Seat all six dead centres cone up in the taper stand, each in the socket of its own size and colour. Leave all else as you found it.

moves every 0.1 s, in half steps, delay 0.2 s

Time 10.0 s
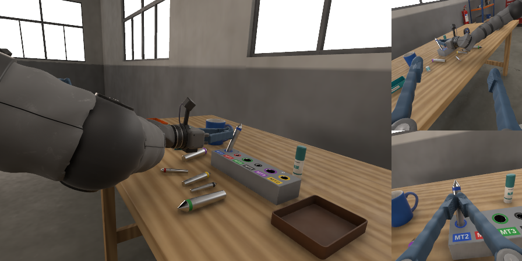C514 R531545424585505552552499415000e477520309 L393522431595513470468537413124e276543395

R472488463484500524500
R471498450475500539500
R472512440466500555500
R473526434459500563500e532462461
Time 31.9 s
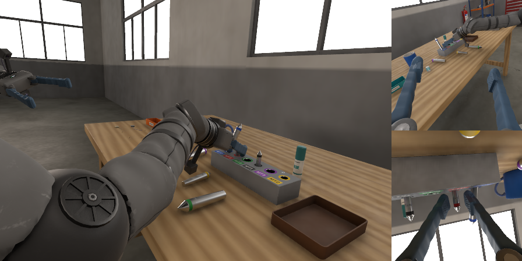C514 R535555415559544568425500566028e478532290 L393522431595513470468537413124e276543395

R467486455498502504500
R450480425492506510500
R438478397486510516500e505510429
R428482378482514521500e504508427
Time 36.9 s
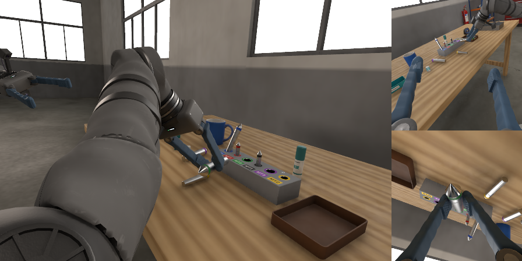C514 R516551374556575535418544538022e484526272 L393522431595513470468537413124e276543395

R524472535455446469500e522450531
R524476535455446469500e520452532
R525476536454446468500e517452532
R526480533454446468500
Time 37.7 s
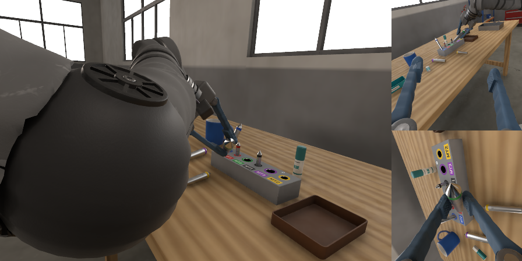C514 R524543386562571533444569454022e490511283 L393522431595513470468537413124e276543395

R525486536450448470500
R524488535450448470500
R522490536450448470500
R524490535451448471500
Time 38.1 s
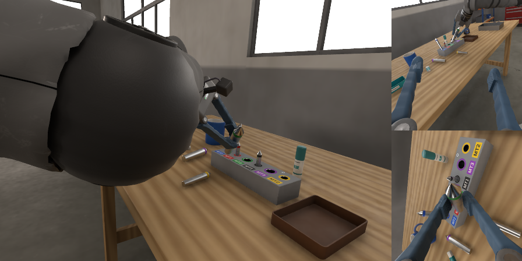C514 R529541393564570531475558422022e491504289 L393522431595513470468537413124e276543395

R524492535450448470500
R524494535449450471500
R527496535449452471500
R530500536454456475500
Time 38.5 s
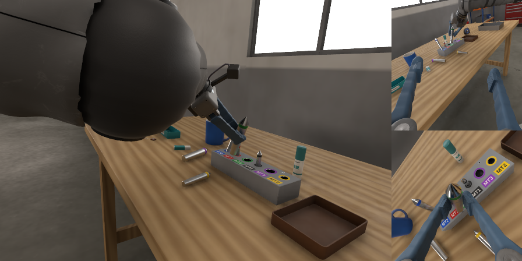C514 R533540399567568531511532406022e491499295 L393522431595513470468537413124e276543395

R532504532460462478500
R530508526472472485500
R526510519482482490500
R518508510
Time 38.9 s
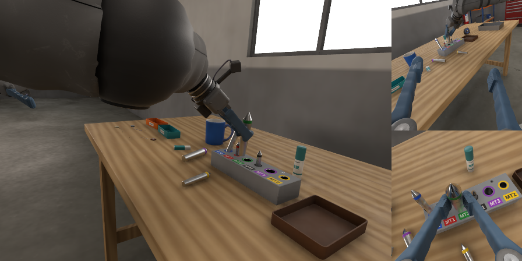C514 R539541405569566529536504407022e489495302 L393522431595513470468537413124e276543395

R510504505
R504502502
hold
hold
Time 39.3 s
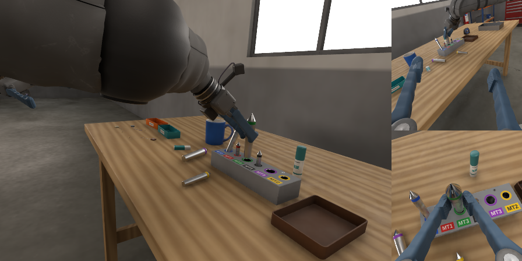C514 R542542406569566529539500408022e488495304 L393522431595513470468537413124e276543395

hold
R500502500499498498500
R500508500
R500514500
R500518500
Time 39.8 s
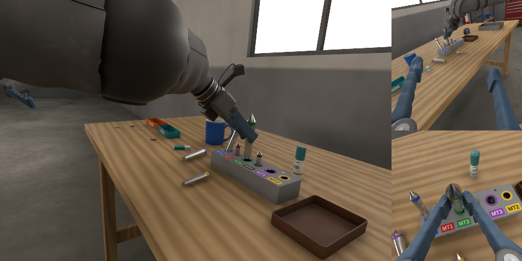C514 R542543406569566530540500408022e488496304 L393522431595513470468537413124e276543395

hold
R499506498
hold
hold
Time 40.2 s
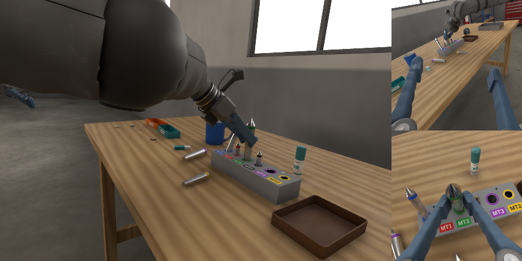C514 R542546406569566530540499408022e488497304 L393522431595513470468537413124e276543395

hold
R500512500
R500526500
R500540500
R500542500
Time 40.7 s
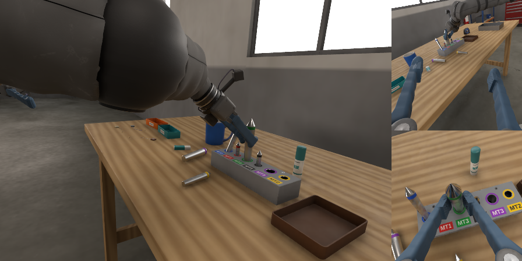C514 R542547406569566530540499408022e488498304 L393522431595513470468537413124e276543395

R499538498
R498530501
R500522500
R500518500
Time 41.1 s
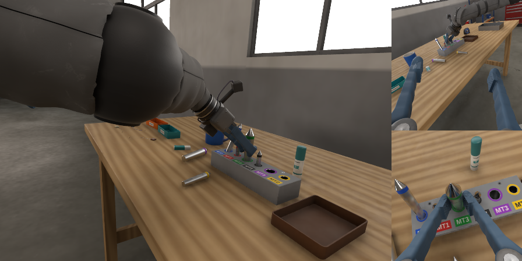C514 R542554406569566530540500408022e487501304 L393522431595513470468537413124e276543395

hold
hold
R499512498
R499504498
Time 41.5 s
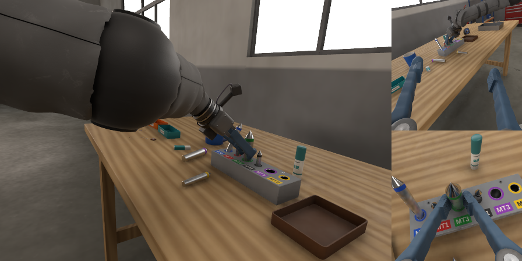C514 R542554406570565530540500408022e487502304 L393521431595513470468537413124e276543395

R499496498
R500488500
R500486500
hold
hold
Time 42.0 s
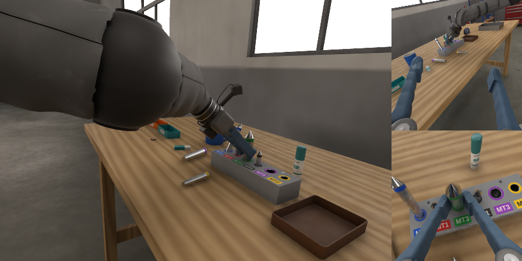C514 R542554406569566530540500408022e487501305 L393522431595513470468537413124e276543395

R500494500501500497511
R500498500
hold
hold
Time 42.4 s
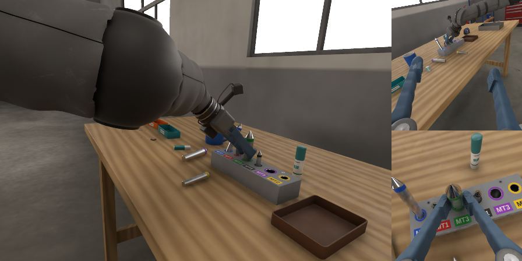C514 R542554406569566530540499408023e487501305 L393522431595513470468537413124e276543395

hold
R499506498
hold
hold
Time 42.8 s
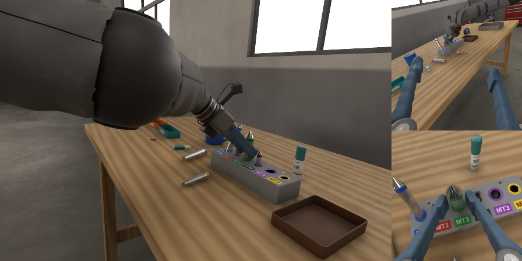C514 R542554406569565530540499408033e487501305 L393522431595513470468537413124e276543395

hold
hold
R493498497
R485496495e505492492
R471494488498498504500
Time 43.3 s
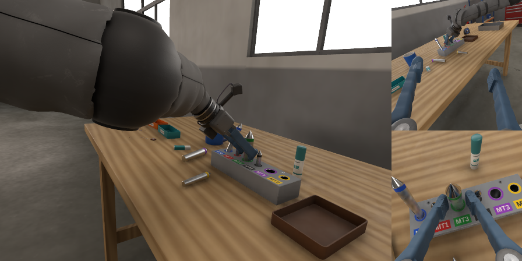C514 R541554406569566530540499408033e487501304 L393522431595513470468537413124e276543395

R456494483495496510500
R440498476486492523500
R427504475480488536500
R424512472473482550500
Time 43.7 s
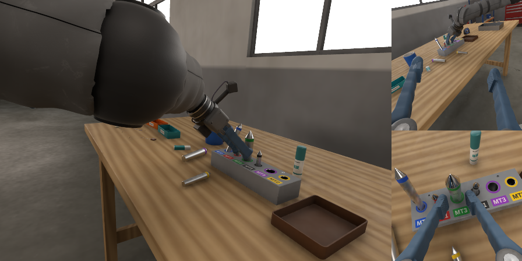C514 R535553403565570529542499409033e489500301 L393522431595513470468537413124e276543395

R423518475467476561500
R427520477466472566500
R429520481468472570500
R434520482473472566500
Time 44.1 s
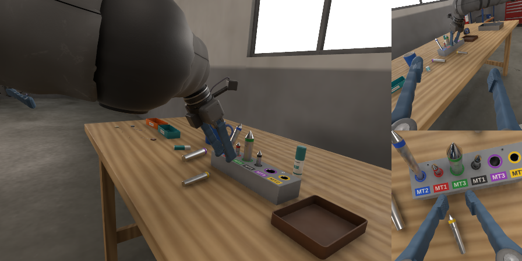C514 R522556399536591521553498415033e489496302 L393522431595513470468537413124e276543395

R441518485477474562500
R452514488483480548500
R467510492488486534500
R482504495495492518500
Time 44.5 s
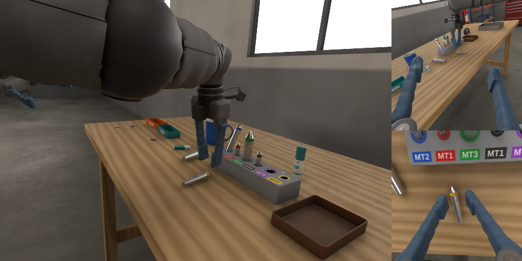C514 R512559396498599510565509424033e485495310 L393522431595513470468537413124e276543395

hold
hold
hold
hold
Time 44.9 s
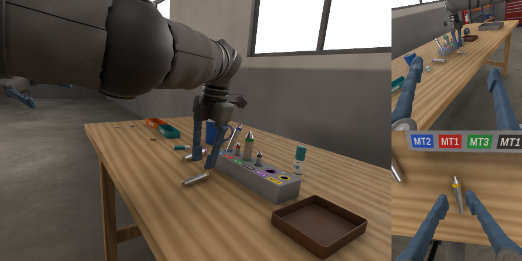C514 R509559395490599508567512427033e484495313 L393522431595513470468537413124e276543395

R498516501
R498532501
R497550502
R498554504
R497546502
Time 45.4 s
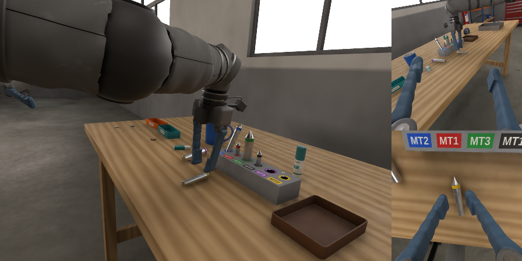C514 R509564395490599507567512426033e483498313 L393522431595513470468537413124e276543395

R497534502
R500518500500502500500
hold
hold
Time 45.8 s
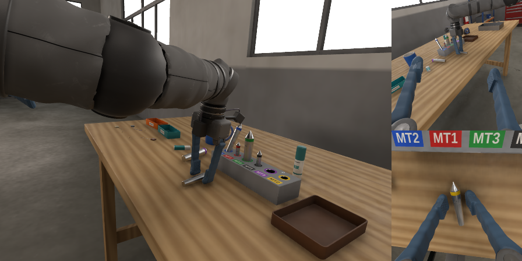C514 R509570396490599507567512426033e482501314 L393521431595513470468537413124e276543395

hold
R498504501500500500467
hold
hold
hold
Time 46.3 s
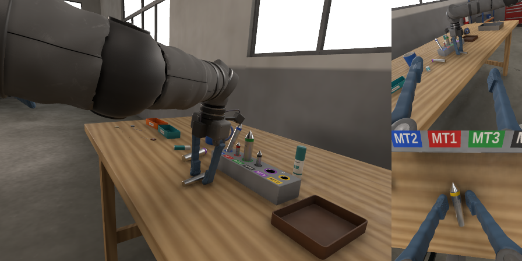C514 R509570396491599507566511426027e482501315 L393521431595513470468537413124e276543395

R500502500
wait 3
R500494500
R500486500
R503468498501500497500
R512450497504502491500
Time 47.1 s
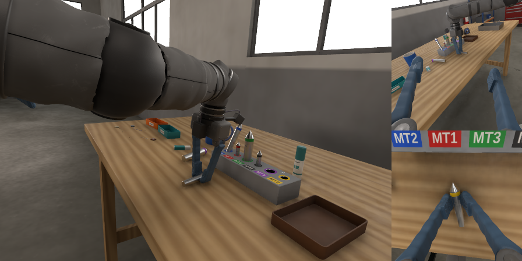C514 R509570396490599507566512426017e482501314 L393522431595513470468537413124e276543395

R530432491509506478500e535466447
R547422485517510463500
R563422477522514448500
R572430471528516440500
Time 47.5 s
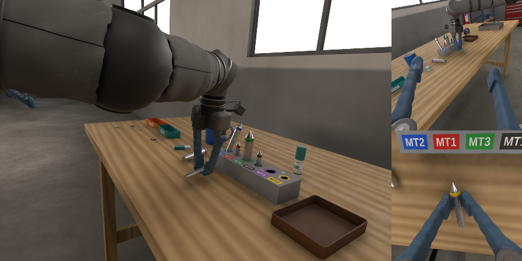C514 R512562395499599511565509425017e487496307 L393522431595513470468537413124e276543395

R576440471532518435500
R579448472534518434500
R579456472536516433500
R579462472536516433500
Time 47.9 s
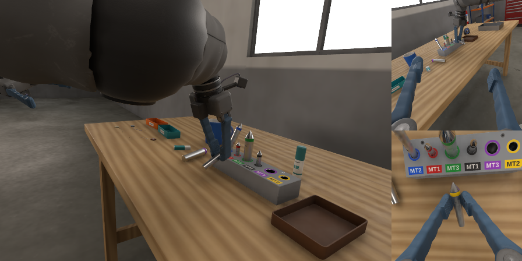C514 R524550390536590525559499419017e493494289 L393521431595513470468537413124e276543395

R578466470537516432500
R578468470538514433500
R578474470540514432500
R578480470538512433500
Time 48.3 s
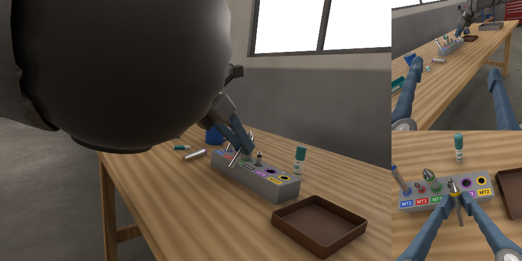C514 R538543385570562536549495413017e494501277 L393522431595513470468537413124e276543395

R574490475536510437500
R568496481531508445500
R556504488522506460500
R542508495513504475500
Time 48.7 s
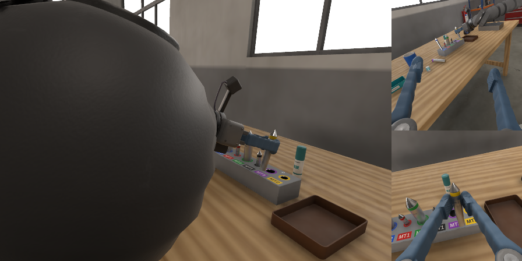C514 R551540380589522540541499409017e491511272 L393522431595513470468537413124e276543395

R527510502506502487500
R515508502
hold
R503500501
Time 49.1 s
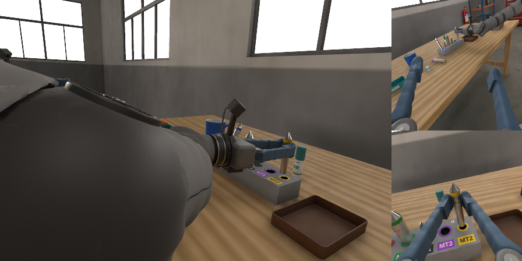C514 R558542380592505539539500408017e489515274 L393522431595513470468537413124e276543395

hold
hold
R500504500501500502500
R500510500e501496502
R500518500499500503500
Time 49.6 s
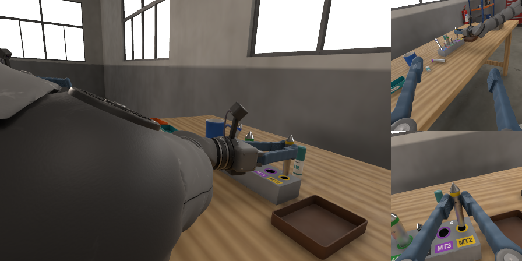C514 R559542380592505539539500408017e489515275 L393522431595513470468537413124e276543395

R500518500
R500514500
hold
R500502500
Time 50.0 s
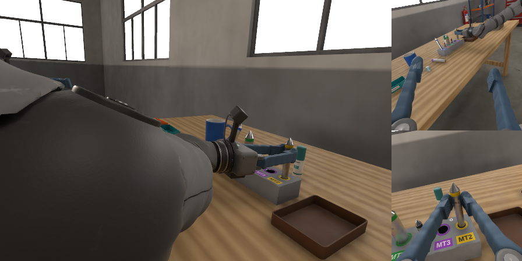C514 R559545380592506539539501408017e489515275 L393522431595513470468537413124e276543395

hold
hold
R500514500
R500528500
R500540500
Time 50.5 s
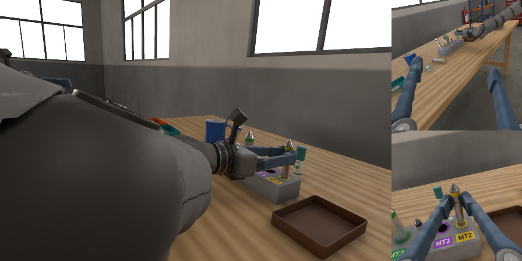C514 R559546380592506539539501408017e489516276 L393522431595513470468537413124e276543395

R500542500
R499538498
R500532500
R500524500
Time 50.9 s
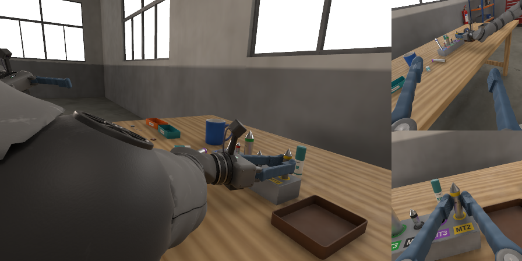C514 R559553380592506539539500408017e488519277 L393522431595513470468537413124e276543395

R500520500
hold
hold
hold
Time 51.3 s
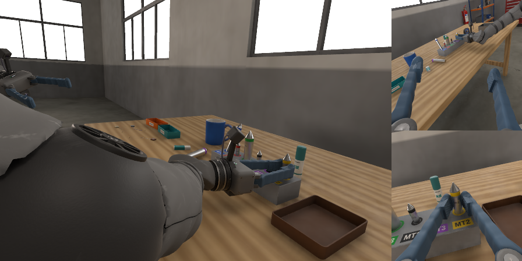C514 R559554380592504539539500408017e487520278 L393521431595513470468537413124e276543395

R500514500
R500506500
R500498500
R500490500
R500488500
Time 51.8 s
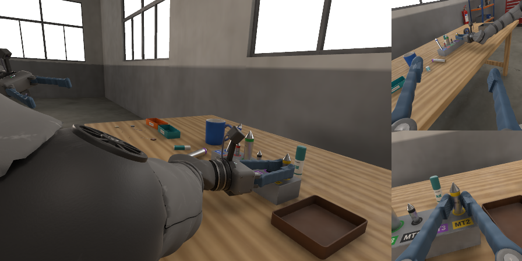C514 R559554380592505539539500408017e487520277 L393522431595513470468537413124e276543395

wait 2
R501494502502500499517
R501498502
R501500502
hold
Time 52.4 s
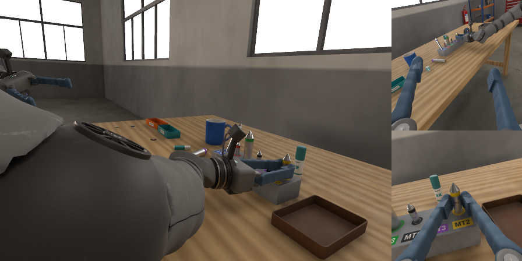C514 R559554380592507539539501408017e487520277 L393522431595513470468537413124e276543395

R500502500
hold
hold
hold
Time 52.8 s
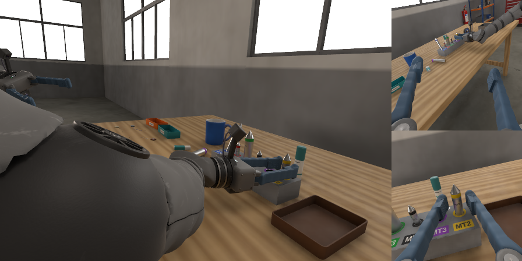C514 R559553380592506539539501408034e487520277 L393522431595513470468537413124e276543395

hold
hold
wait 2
R493498497500500500508
R487496494
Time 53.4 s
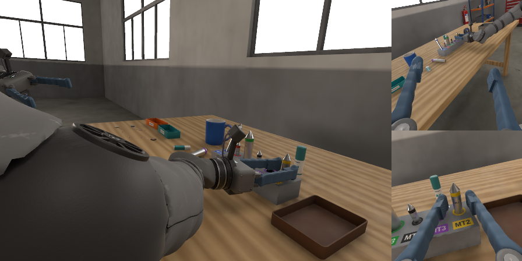C514 R559554380592506539539501408034e487520277 L393522431595513470468537413124e276543395

R471492495498498501500
R454488503496496505500e505492485
R431484522491494513500e508484495
R414480547485490521500
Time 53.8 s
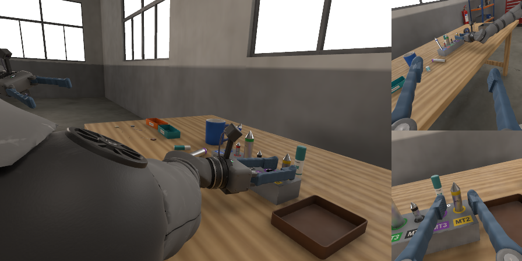C514 R554553379591508540540500408042e487520275 L393522431595513470468537413124e276543395

R403484575478486528500
R401486595474482533500
R404496607471480537500
R408500612472478539500
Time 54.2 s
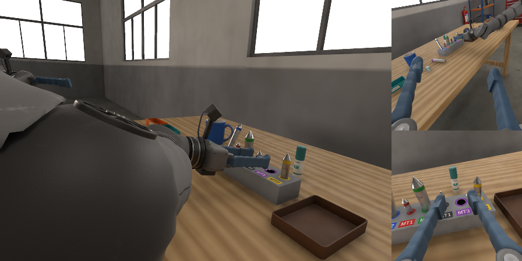C514 R539550390586525545547497412042e489516279 L393522431595513470468537413124e276543395

R409510614472478539500e493454599
R409516614472476539500
R409524614472476539500
R409530611472476539500
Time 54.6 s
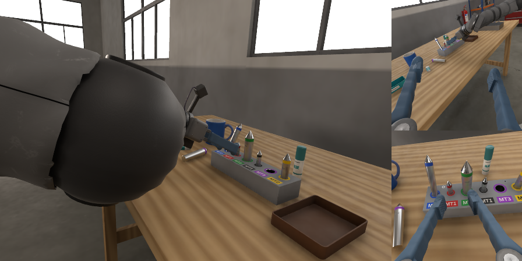C514 R523551410571551549559494419042e488509296 L393522431595513470468537413124e276543395

R413532606477476538500
R419532596479478534500
R437526573484482527500
R456518551490486518500
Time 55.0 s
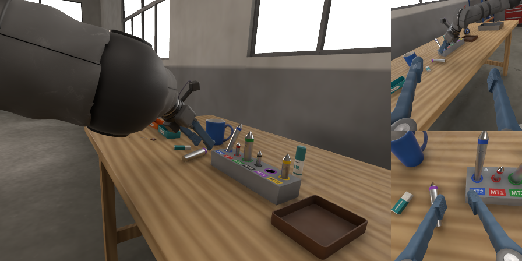C514 R508556429550572548571497429042e481504314 L393522431595513470468537413124e276543395

R478508525
hold
hold
hold
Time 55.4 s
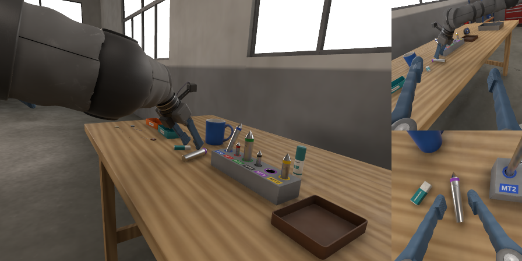C514 R502559435542578547575500434042e477503321 L393522431595513470468537413124e276543395

hold
hold
R506516506
R509530511498500501500
R512546516
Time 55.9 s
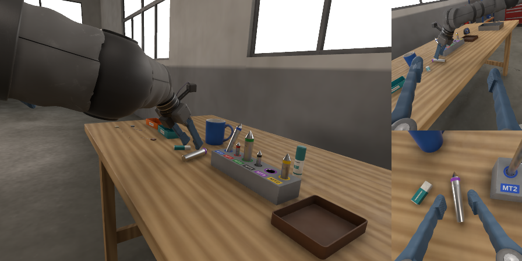C514 R502559435542578547575500434042e477503321 L393522431595513470468537413124e276543395

R513548518
R511542514
R508532509
R505516504
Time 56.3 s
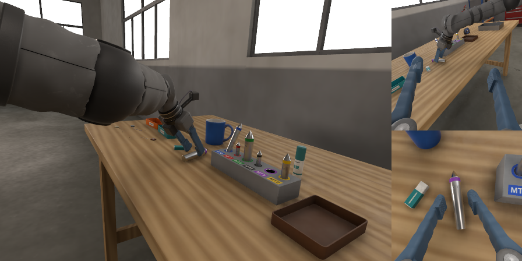C514 R505567438541579546575500434042e473506325 L393522431595513470468537413124e276543395

hold
hold
hold
R501500502500500500460
R501500502500500500460
